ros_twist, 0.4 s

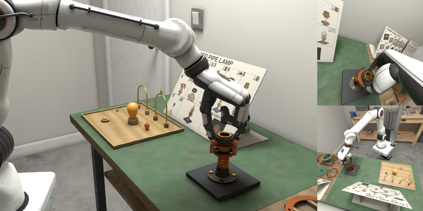R 699 -1 154, 0 0 -100, 99 -15 0, 28, tips 20 33 177, 23 100 178, 9 64 99, -14 58 89, -30 57 80. Camera 477 -853 554, 5 94 -35, 100 -6 -1

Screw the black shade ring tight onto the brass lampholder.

twist: {linear: {x: 0.000, y: 0.001, z: 0.000}, angular: {x: 0.00, y: 0.00, z: 0.00}}
gripper: {position: 0.034}
thumb: {thumb_x: -0.033, thumb_y: -0.020, thumb_z: 0.002}
index: {index_x: 0.026, index_y: 0.019, index_z: 0.002}
middle: {middle_x: 0.000, middle_y: 0.000, middle_z: 0.000}
ring: {ring_x: 0.000, ring_y: 0.000, ring_z: 0.000}
little: {little_x: 0.000, little_y: 0.000, little_z: 0.000}
